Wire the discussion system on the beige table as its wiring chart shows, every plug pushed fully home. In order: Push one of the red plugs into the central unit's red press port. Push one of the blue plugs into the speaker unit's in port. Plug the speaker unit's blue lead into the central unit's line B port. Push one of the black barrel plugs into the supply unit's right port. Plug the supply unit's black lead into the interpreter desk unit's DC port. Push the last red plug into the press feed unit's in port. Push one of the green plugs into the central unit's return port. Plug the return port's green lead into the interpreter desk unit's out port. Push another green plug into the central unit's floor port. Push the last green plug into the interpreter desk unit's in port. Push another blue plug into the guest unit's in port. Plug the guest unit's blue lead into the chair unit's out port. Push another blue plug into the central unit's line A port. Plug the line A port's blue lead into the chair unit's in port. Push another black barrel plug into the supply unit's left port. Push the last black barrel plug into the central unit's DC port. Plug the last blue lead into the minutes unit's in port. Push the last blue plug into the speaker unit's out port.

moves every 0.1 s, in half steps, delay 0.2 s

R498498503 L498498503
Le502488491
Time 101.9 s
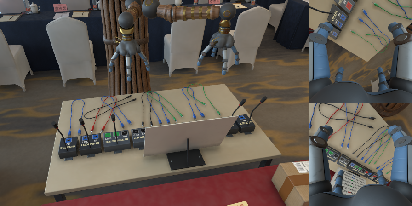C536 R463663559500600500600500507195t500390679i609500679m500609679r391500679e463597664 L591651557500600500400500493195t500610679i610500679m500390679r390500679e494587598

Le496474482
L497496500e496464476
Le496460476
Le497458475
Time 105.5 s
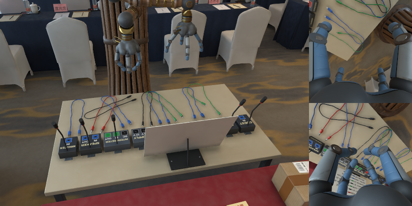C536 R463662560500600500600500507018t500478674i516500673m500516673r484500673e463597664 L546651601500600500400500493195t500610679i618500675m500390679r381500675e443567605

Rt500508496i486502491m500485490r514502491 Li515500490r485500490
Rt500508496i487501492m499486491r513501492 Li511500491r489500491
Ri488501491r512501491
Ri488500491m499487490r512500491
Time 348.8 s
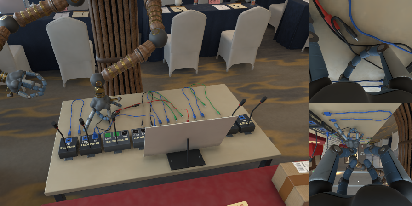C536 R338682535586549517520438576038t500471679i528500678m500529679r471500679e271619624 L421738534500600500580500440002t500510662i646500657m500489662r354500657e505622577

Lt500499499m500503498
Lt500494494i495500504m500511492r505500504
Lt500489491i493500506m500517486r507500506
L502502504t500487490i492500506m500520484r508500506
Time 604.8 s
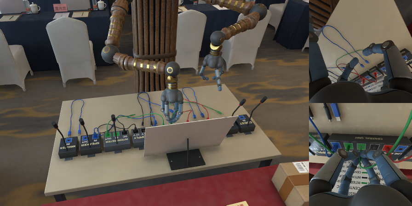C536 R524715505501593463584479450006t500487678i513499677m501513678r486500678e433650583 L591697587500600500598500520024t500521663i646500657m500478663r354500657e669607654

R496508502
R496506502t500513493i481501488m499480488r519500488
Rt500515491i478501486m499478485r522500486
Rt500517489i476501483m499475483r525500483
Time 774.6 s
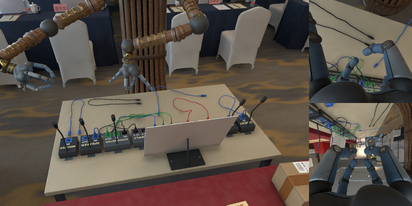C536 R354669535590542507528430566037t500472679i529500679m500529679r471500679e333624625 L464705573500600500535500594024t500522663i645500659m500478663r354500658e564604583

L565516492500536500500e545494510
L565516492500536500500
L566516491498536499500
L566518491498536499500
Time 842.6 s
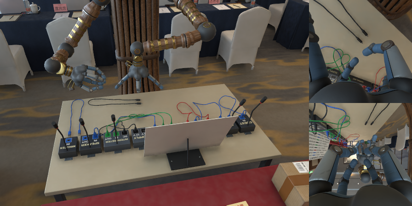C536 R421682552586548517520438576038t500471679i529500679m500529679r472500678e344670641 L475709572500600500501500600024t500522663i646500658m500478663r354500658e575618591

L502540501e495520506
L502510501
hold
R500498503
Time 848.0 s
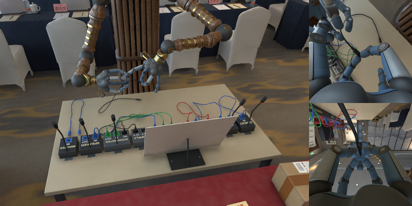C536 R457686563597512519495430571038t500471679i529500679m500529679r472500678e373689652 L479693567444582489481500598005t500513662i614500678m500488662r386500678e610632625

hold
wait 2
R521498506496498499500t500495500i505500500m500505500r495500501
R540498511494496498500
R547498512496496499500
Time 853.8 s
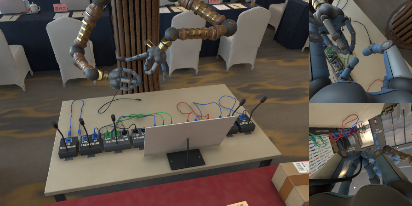C536 R474689567598519499518410539007t500487678i515500678m500514677r488500677e355681659 L485680583444582489480500598023t500521663i643500660m500478663r354500658e619627634

R499498507523518500500e451462492
R499498504513510500500 Li503500497
hold
R500498500500502500500
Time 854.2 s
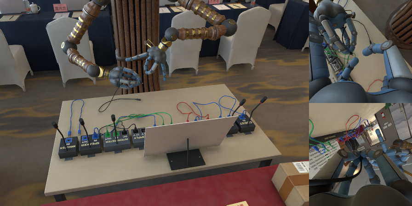C536 R474689568597521489523405519007t500487678i515500678m500514677r489500677e342672659 L485680583444582489481500598023t500521663i643500660m500478663r354500657e619627634

hold
R500500503500500500500 Li503500497
hold
hold
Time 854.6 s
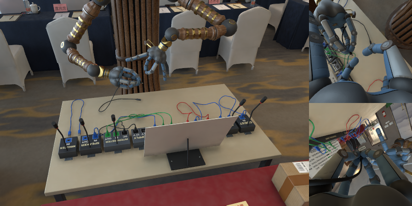C536 R474689567597521488523405519007t500487678i515500678m500514677r489500677e342672659 L485680582444582489481500598023t500521663i642500661m500478663r354500657e619627633

R505500481507504513500 L541510499499506489500i503500497e516468502
R509500459513510528500 L584520497497512478500e529440508
R514498450514512531500 L599522494498512473500i503500497e531438512
R514498450514512531500 L598522496500512472500i503500497e527440508
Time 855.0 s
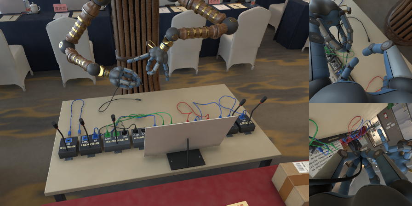C536 R474690564595528487530406515007t500487678i515500678m500514677r489500677e341670655 L492682582449585490484502599023t500521663i641500662m500478663r354500657e621624634

R511498450514514531500 L598522498500514472500i503500497e521442506
R511498450512516530500 L597522500501514473500i503500497e519440505
R513498452512516530500e522478411 L596522497501514473500
R513500452512518530500e531478410 L598522496502514471500
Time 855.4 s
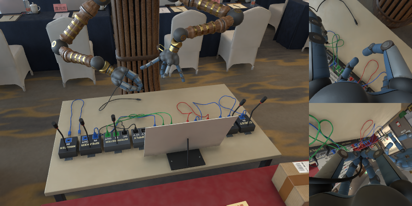C536 R476691552584551483552415501007t500487678i515500678m500514677r489500677e337661634 L514688581466594493495505600023t500521663i638500664m500478663r354500657e627611637

R514500450511518531500 L595522496502514471500
R514500450509518530500 L596524497504514472500i506500495
R512500449509518530500 L596522497504514472500
R513502452509520530500 L588522498503514474500e499464492
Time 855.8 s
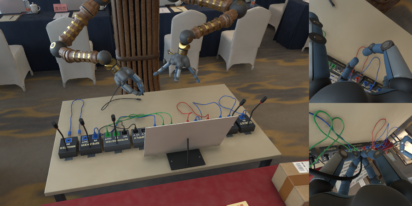C536 R479692539566572479571431484007t500487678i515500678m500514677r489500677e345655609 L539694580488599498508503600023t500521663i637500665m500478663r354500657e631598639

R513504452509520530500 L554512499502508484500i505500496
R511506447508520529500 Li505500496
R510514442506520531500 L499498502500500497500i505500496
R510524436506520531500 Li504500496
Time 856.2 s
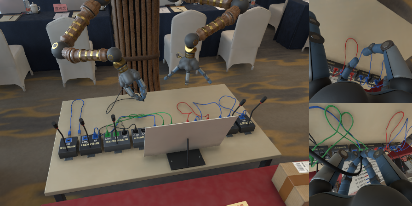C536 R481693529547585478580448470007t500487678i515500678m500514677r489500677e354649594 L552697579499600500515500599023t500521663i641500662m500478663r354500657e631593639

R509532431505520529500e581458426
R507540427502520530500e585460434 Li503500497
R506544431503520528500e589468445 Li505500496
R506544438501518524500
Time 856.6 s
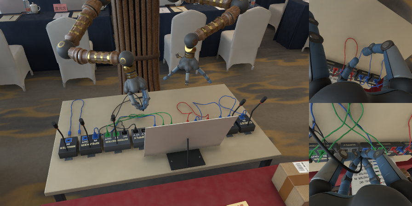C536 R483701511520595477583471453007t500487678i515501678m500514677r489500677e374638574 L552697579500600500515500599023t500521663i643500661m500478663r354500657e631592638

R503542451499510514500 Li502500498
R500538464
R498524483499500502500
R497508498
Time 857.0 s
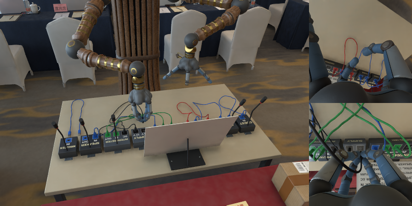C536 R484711499507597477582481446007t500487678i515501678m500514677r489500677e388636568 L552697579500600500515500599023t500521663i646500657m500478663r354500657e631592638

R496500502 L499498502
hold
hold
hold
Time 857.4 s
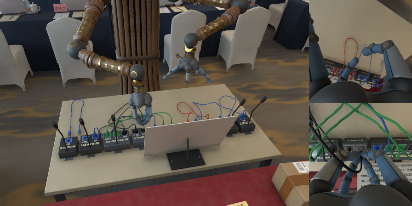C536 R484712499507597477582481446007t500487678i515501678m500514677r489500677e388636568 L552697579500600500515500599023t500521663i646500657m500478663r354500657e631592638

L497498500
R497498500
L496498502
hold
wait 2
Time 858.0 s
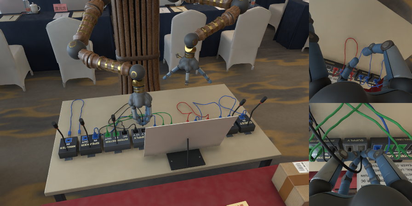C536 R483712499507597477582481446007t500487678i515501678m500514677r489500677e388636568 L552697579500600500515500599023t500521663i646500657m500478663r354500657e631592638

R500508497498500499500
R503516492
R505520491498500499500
R502518494
R501516498
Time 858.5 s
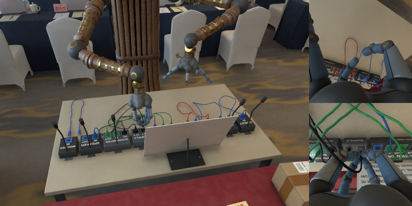C536 R484715497507597476582481446007t500487678i515501678m500514677r489500677e390638568 L552697579500600500515500599023t500521663i646500657m500478663r354500657e631592638

R499514502
R498512503
R496510502
hold
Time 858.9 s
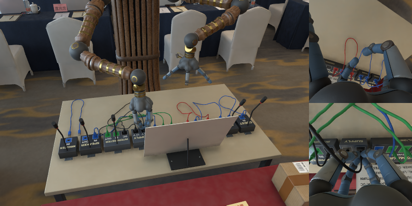C536 R485718496508597476582480446007t500487678i515501678m500514677r489500677e391639569 L552697579500600500515500599023t500521663i646500657m500478663r354500657e631592638

hold
R499506502
hold
R498506503t500519487i472499481m500474482r526500481
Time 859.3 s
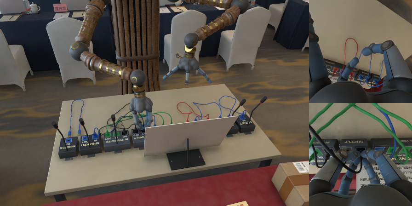C536 R485719496508597476582480446007t500487678i515501678m500514677r489500677e391639569 L552697579500600500515500599023t500521663i646500657m500478663r354500657e631592638

R496512502t500526482i463499472m500465473r536500472e506498499
R497518500t500527481i462499470m500464472r537500471
R499522502m500464472
R499526502r536500471
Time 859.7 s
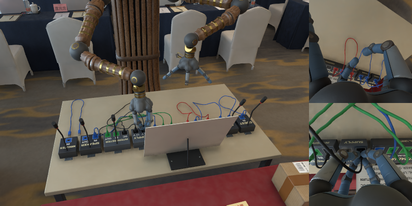C536 R484719496508597476582480446006t500488678i514501678m500513677r489500677e391639569 L552697579500600500515500599023t500521663i646500657m500478663r354500657e631592638

hold
hold
R497512500
R497506500t500526481
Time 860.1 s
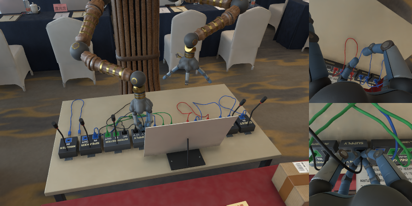C536 R485720496508597476582480447005t500488678i514501677m500513677r489500677e392639569 L552697579500600500515500599023t500521663i646500657m500478663r354500657e631592638

R497504500500500500500t500518487i472499480m500473481r526500481
Rt500503496i491499494m500493495r506500495
Rt500491501i506499501m500507502r491500502
Rt500490501i508499501m500510502r488501502
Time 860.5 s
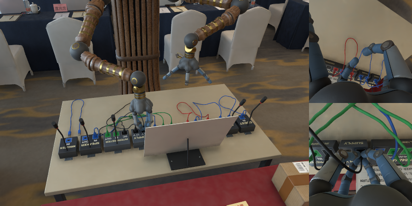C536 R485720496508597476582480447006t500487677i515501678m500513677r489500677e391639569 L552697579500600500515500599023t500521663i646500657m500478663r354500657e631592638

Rt500490502i509499502m500510503r488501503
Rt500496501i505500501m500505501r494500501
Rt500497502i501500501r499500501
R498496503t500494502i503500500m500503500r497500500
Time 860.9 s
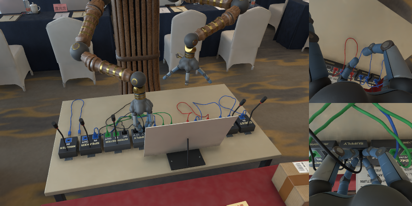C536 R485721496508597476582480447025t500478678i523500679m500523679r477500679e391640569 L552697579500600500515500599023t500521663i646500657m500478663r354500657e631592638

R499482502t500490502i506500500m500506500r495500500
R499470502500498500500t500489501r495500500
R499470502500484500500t500497500
R498480503502470501500t500502499
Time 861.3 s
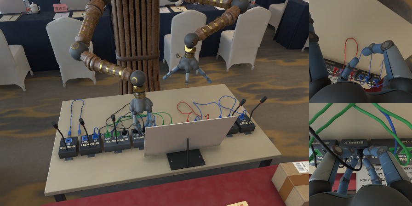C536 R485718496508597476582480447039t500469680i527500679m500528679r473500679e391638569 L552697579500600500515500599023t500521663i646500657m500478663r354500657e631592638

R497488500502464501500e493480489
R497490500503464500500e493478489
R497492500501464498500
R497492500501464498500
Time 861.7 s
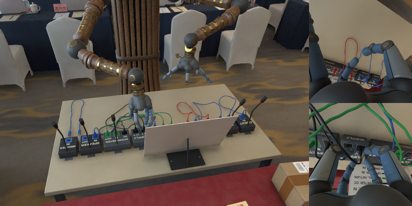C536 R485715496513597480593481469038t500471679i529500679m500529679r472500679e388634567 L552697579500600500515500599023t500521663i646500657m500478663r354500657e631592638

R495490503500464500500
R493486505498466499500
R486474512500472497500
R478458518500482497500
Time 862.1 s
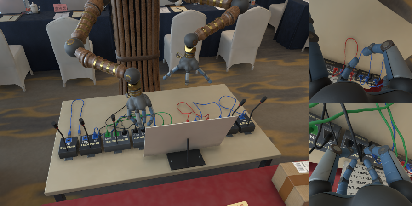C536 R484713497518597483598481496038t500471679i529500679m500529679r472500679e385632567 L552697579500600500515500599023t500521663i646500657m500478663r354500657e631592638

R469440526500492500500e462474500
R460430537501496498500e449472506
R449438554502488491500e426490526
R441454571502480484500e410508546
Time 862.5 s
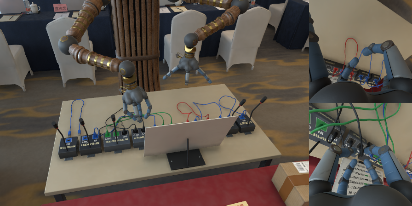C536 R478701502521597485598480505038t500471679i529500679m500529679r472500679e374628569 L552697579500600500515500599023t500521663i646500657m500478663r354500657e631592638

R439464577502476481500 L497498500
R441468575502474481500 L490498503500498500500
R442474567503472480500 L456504511500486500500
R447478558502472478500 L418508517500474500500
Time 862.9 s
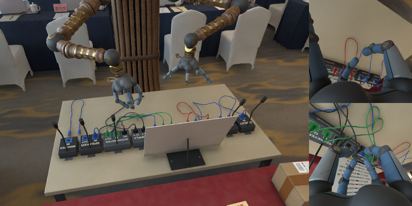C536 R467692516533594488593469520038t500471679i529500679m500529679r472500679e358629578 L552697579500600500515500599023t500521663i646500657m500478663r354500657e631592638

R449484549499472476500e440526570 L400510520501468498500e455544434
R450490544497472475500 L396508522500468500500e449544432
R449490542497474475500 L396508522500468500500e447548435
R451490543497474475500 L400508523500468500500e440552437
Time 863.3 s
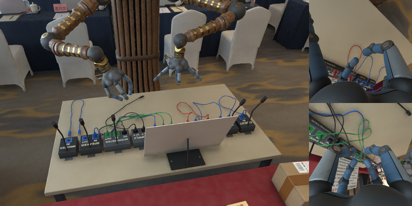C536 R455688530552585497578454541038t500471679i529500679m500529679r472500679e338636599 L531699583500600500492500600023t500521663i646500657m500478663r354500657e622602626

R451490543495474473500 L400510523500470500500e436552439
R454492542493474474500 L400510523499470502500e431552443
R454492542493476474500 L400510523499468502500e425554446
R454490542493476474500 L400510523500468500500e423554449
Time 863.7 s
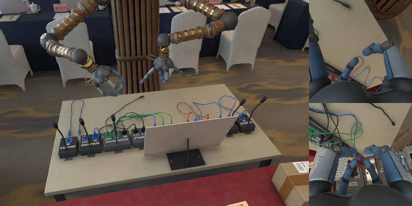C536 R446685538566575504561444556038t500471679i529500679m500529679r472500679e332642612 L511701587500600500471500596023t500521663i646500657m500478663r354500657e612610615

R455490541491476473500 L404512521500470500500e422554456
R455492541490478471500 L413518520499470502500e423550465
R454492542490480471500 L431536517499476502500
R458492541490482474500 L449554513499484502500
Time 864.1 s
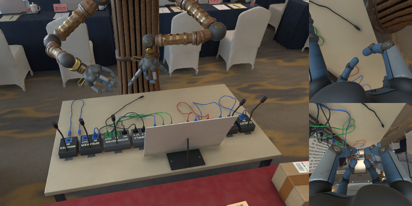C536 R435683549580558512534438571038t500471679i529500679m500529679r472500679e329652632 L487705592500600500445500584023t500521663i646500657m500478663r354500657e590625602

R476494524494488485500 L473574509
L491582505e484538513
L502556501e495520509
hold
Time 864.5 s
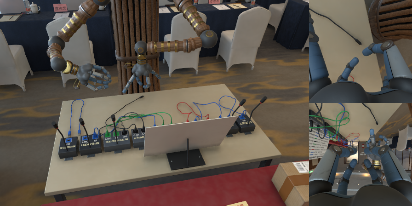C536 R429681554586549516520439576038t500471679i529500679m500529679r472500679e331657639 L479720594501600500439500579023t500521663i646500657m500478663r354500657e582635602

hold
hold
hold
hold
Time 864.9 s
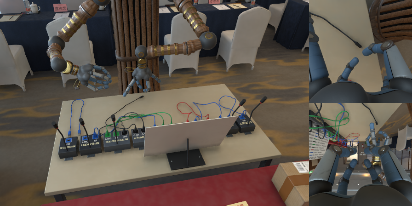C536 R429681554586549517520438576038t500471679i529500679m500529679r472500679e331657639 L479722594500600500440500580023t500521663i646500657m500478663r354500657e582636603

R505498504 L503500502
L506500502
hold
hold
hold
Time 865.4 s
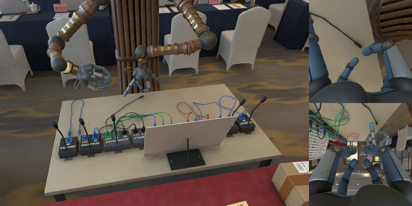C536 R429681554586549517520438576038t500471679i529500679m500529679r472500679e331657639 L480722594500600500440500580023t500521663i646500657m500478663r354500657e582636603

L500526503
L499552502
L499554502500502500500e488520506
R503498502 L500546500e490514503
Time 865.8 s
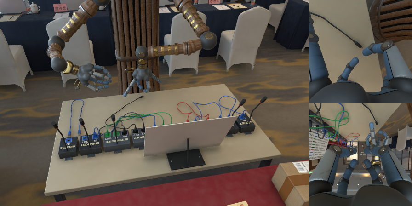C536 R429681554586549517520438576038t500471679i529500679m500529679r472500679e331657639 L480725594500600500440500580023t500521663i646500657m500478663r354500657e582637603

L500538503e493514505
L500528503
L502514501
hold
